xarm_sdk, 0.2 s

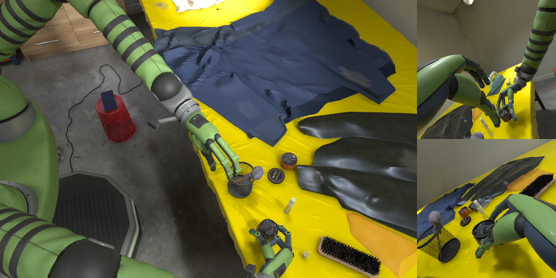R 724 -439 60, 10 85 -52, 99 -9 5, 31, tips 13 12 148, 13 79 145, 6 37 67. L 641 -308 240, 23 -59 -77, -31 71 -63, 70, tips 15 2 145, 23 -83 144, 6 -83 144. Camera 500 -628 889, 18 53 -83, 94 -33 -1
right.set_servo_cartesian([723.7, -439.4, 59.7, 174.5, -58.5, 89.5])
right.set_gripper_position(222)
right.move_thumb(12.6, 12.2, 147.9)
right.move_index(13.3, 79.4, 144.7)
right.move_middle(6.5, 36.6, 66.5)
left.set_servo_cartesian([641.3, -307.8, 240.3, -140.6, -1.2, -157.4])
left.set_gripper_position(505)
left.move_thumb(15.1, 1.8, 144.6)
left.move_index(23.1, -83.3, 143.9)
left.move_middle(6.1, -83.4, 143.6)

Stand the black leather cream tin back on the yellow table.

right.set_servo_cartesian([724.3, -444.5, 32.9, 174.5, -58.8, 85.1])
right.set_gripper_position(112)
right.move_thumb(14.5, 41.5, 147.5)
right.move_index(17.8, 38.2, 131.2)
right.move_middle(6.7, 36.0, 66.3)
left.set_servo_cartesian([609.9, -275.4, 250.5, -139.3, -0.4, -157.4])
left.set_gripper_position(508)
left.move_thumb(15.2, 2.1, 144.5)
left.move_index(23.0, -83.5, 143.9)
left.move_middle(6.0, -83.5, 143.6)
